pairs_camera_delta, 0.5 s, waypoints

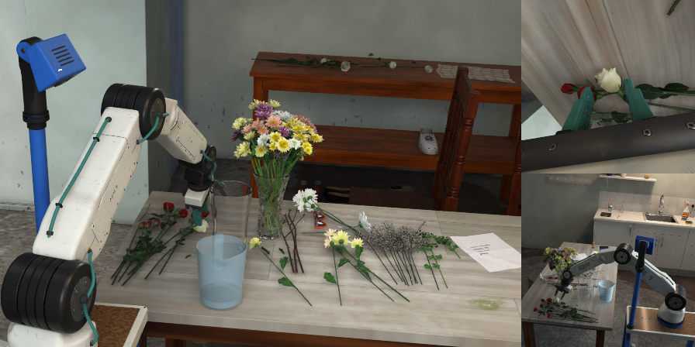R -166 116 2243, -1 72 69, -25 67 -70, 43. Camera 1000, 3 -93 -37

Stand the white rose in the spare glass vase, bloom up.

position x=+1 y=+26 z=+26 rotation rx=+0.1 ry=+0.0 rz=+0.0
